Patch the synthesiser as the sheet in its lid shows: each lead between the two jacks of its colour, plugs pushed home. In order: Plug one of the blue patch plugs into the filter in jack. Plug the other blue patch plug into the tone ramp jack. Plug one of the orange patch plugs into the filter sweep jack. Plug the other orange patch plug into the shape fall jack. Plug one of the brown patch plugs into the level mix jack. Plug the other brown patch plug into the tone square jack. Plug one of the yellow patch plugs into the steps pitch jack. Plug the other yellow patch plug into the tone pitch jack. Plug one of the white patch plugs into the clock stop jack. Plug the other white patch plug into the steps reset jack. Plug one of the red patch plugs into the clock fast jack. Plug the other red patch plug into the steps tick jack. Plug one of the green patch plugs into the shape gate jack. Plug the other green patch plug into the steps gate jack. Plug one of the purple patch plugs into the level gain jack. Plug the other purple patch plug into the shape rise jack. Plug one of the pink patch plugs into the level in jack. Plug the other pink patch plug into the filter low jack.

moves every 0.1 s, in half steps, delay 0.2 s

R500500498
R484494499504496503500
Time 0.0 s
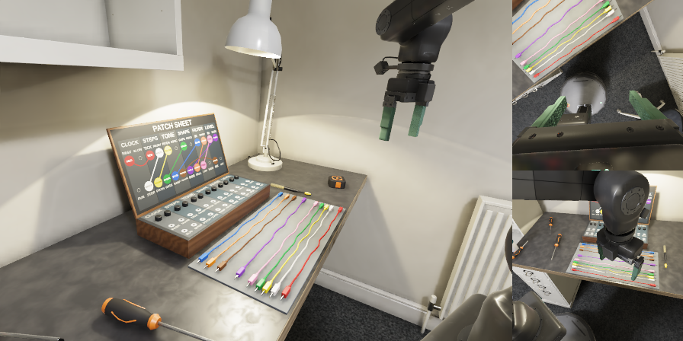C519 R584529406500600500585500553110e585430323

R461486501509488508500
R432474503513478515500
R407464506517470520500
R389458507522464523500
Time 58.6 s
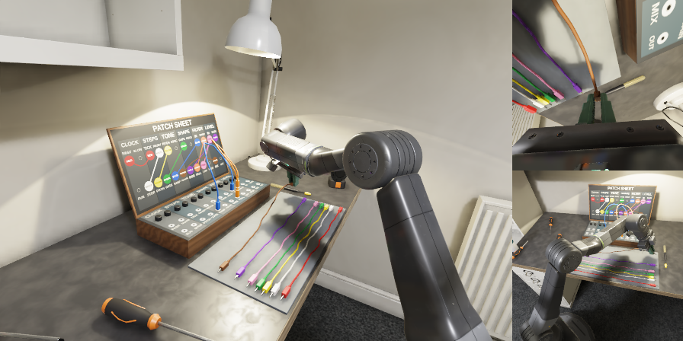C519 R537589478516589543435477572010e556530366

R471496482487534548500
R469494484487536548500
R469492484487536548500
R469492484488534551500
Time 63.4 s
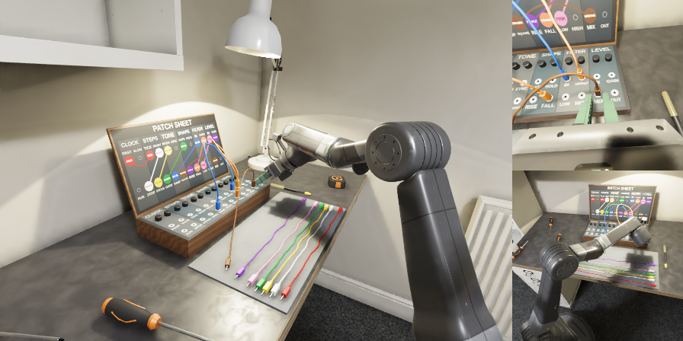C519 R507586472437568538551500586017e565525362

R490498415454530483500
R480508415451532480500
R480506415452534483500
R478506414452534483500
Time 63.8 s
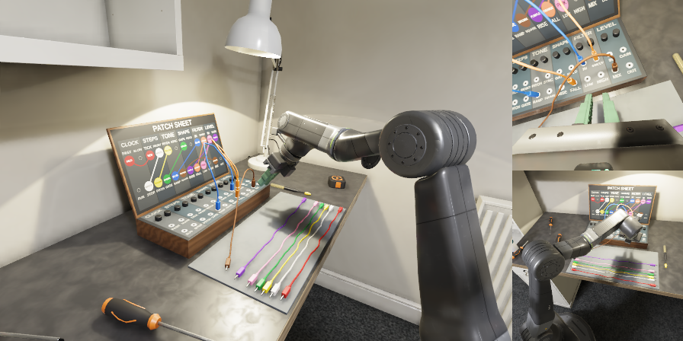C519 R508582455451583527567516572017e565519352

R478506412450532482500
R478506412450532482500
R479504410450532482500
R477502410450532482500
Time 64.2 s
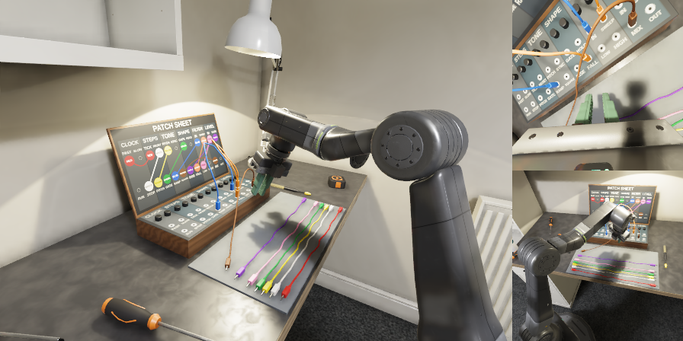C519 R503584437467594506585527546017e560519349

R476500412452532485500
R476500412452532485500
R476500412450532484500
R476506414450532482500
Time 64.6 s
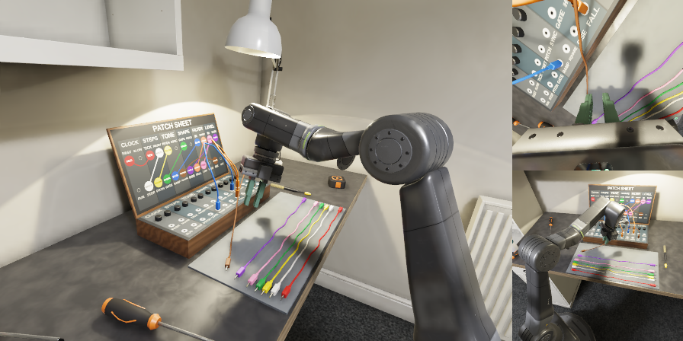C519 R499584418477595479596526514017e556520348

R477512418450532484500
R479534429452532485500
R484554444456530485500
R488560465465522489500
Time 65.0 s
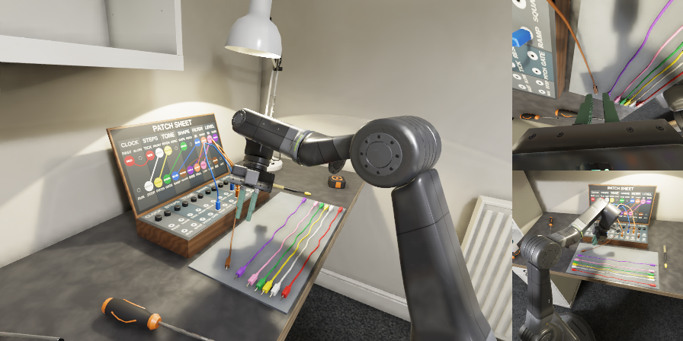C519 R494586401481586452598513483017e552522349

R495550485479514494500
R499530494490506498500
hold
hold
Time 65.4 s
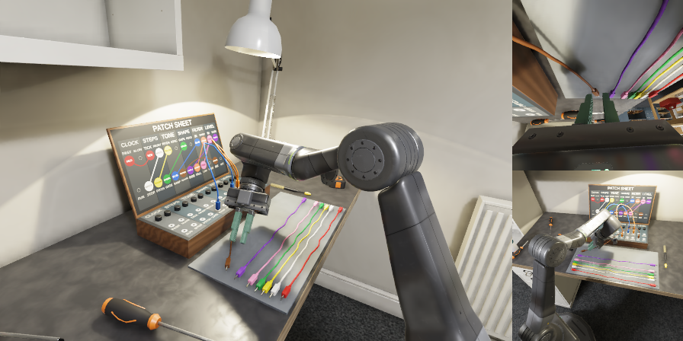C519 R492598395479575437595500468017e549525353

R502498500500500500500
R500500498500498500503
R494500491502488498500
R487498483506478499500
R483498480508472500500
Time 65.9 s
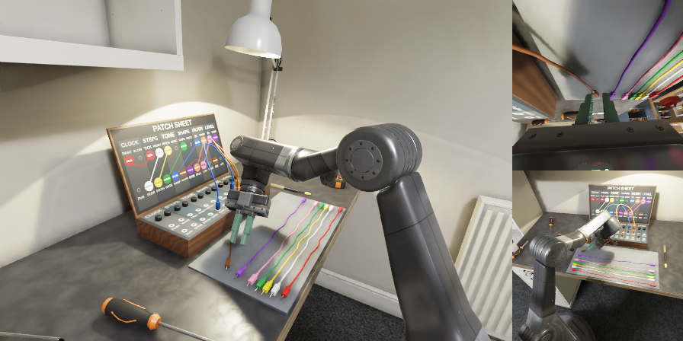C519 R492598395479575437595500468017e549526354

R484500479508470500500
R487510475509474498500
R489518473506480499500
R495524475
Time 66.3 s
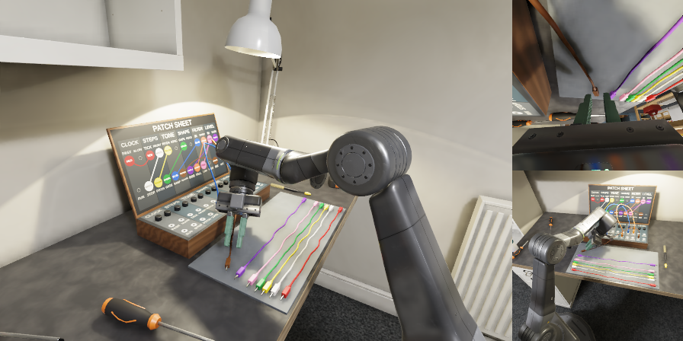C519 R488598391491578438599500486020e544527352

R498526479
R503518486500500500500
R501506494
hold
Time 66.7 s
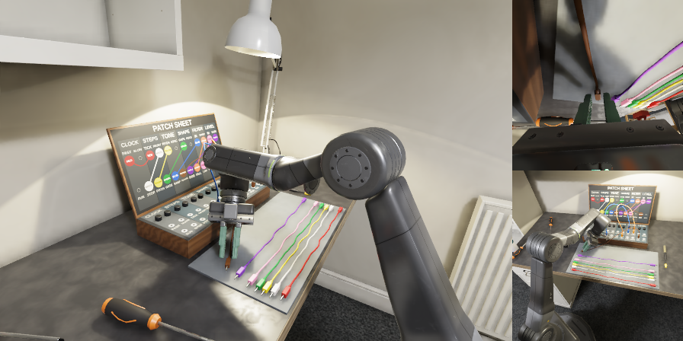C519 R487603386497580439600500495020e542527350

R500498500500500500480
hold
hold
R502498498
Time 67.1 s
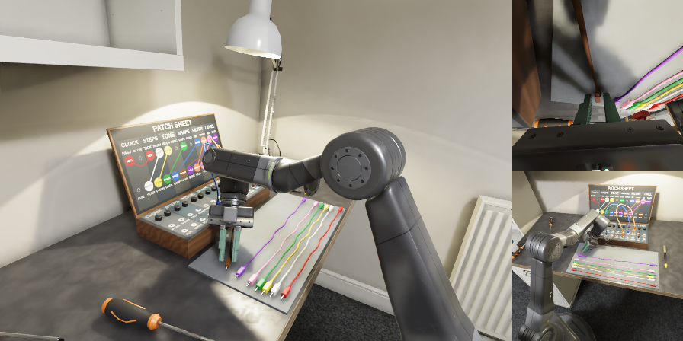C519 R487604385497580439600500496020e542527350

hold
hold
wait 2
R501484504511494506500
R502470511522488512500
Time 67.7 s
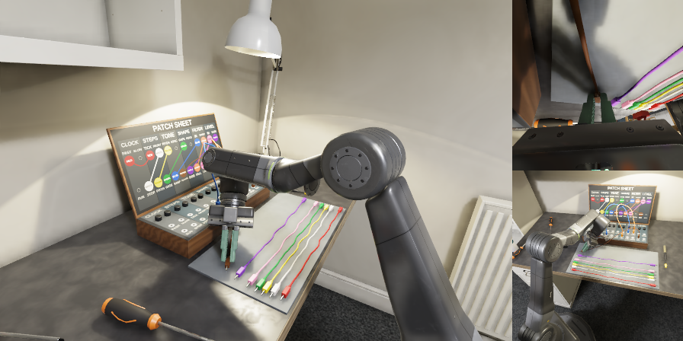C519 R487604385497580439600500496010e542527350

R501450516535480519500
R500440520542474522500
R502432523548472526500
R502430523550470526500
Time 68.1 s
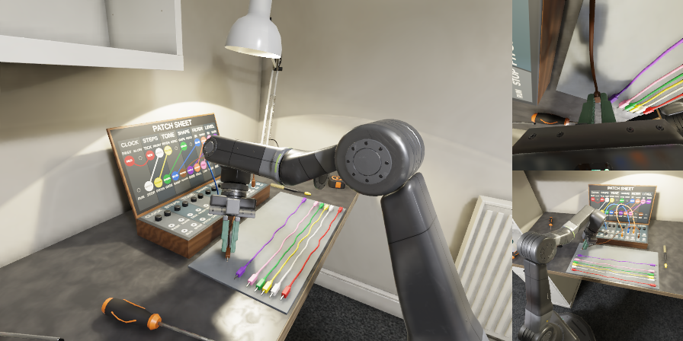C519 R487597388494589455599510507010e545523345

R499428524552470528500
R497428524550472528500
R497426524550472526500
R497428526550470526500
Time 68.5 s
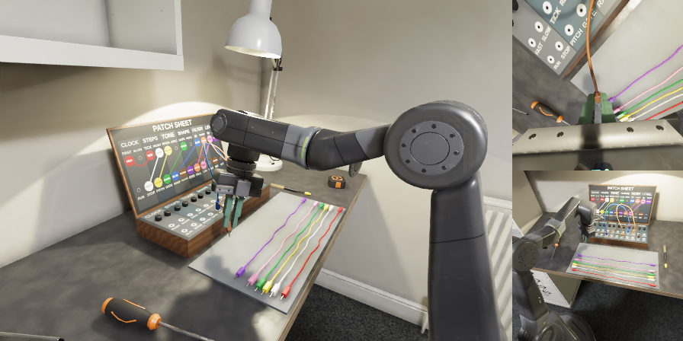C519 R486582393482597487591522535010e556514332

R500440533550470528500
R503458545550472528500
R511492567550472528500
R520524587550472526500
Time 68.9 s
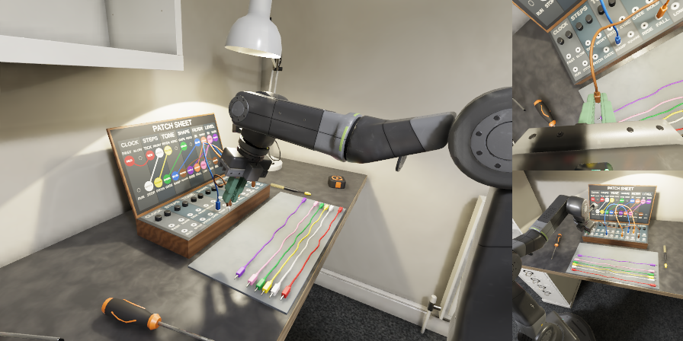C519 R486569400463591515576521561010e567509322

R523550602546474525500
R520562608542476524500
R498564607537480521500
R471554598528486516500
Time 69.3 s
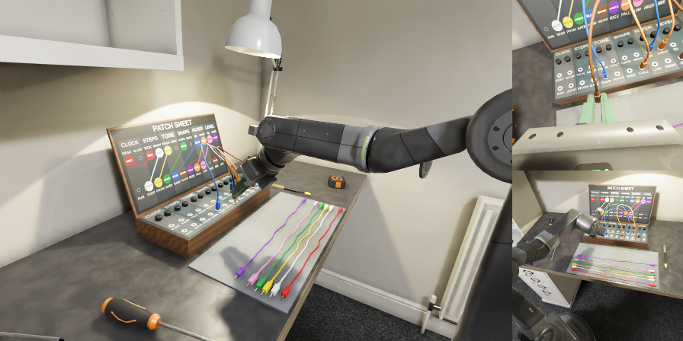C519 R489575418441573534559509581010e573508321

R454536570515492507500
R455518542
R470506517
hold
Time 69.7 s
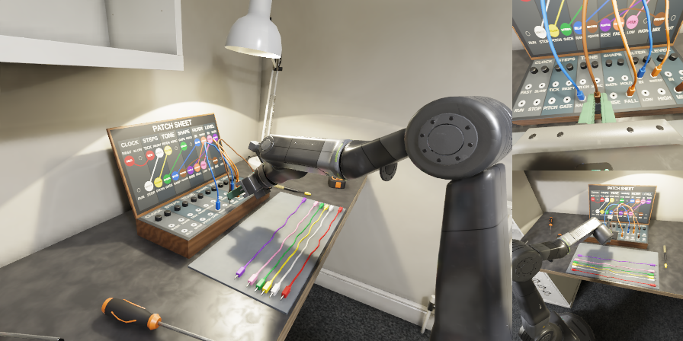C519 R483584437432562540550500586010e565513335

hold
hold
hold
hold
hold
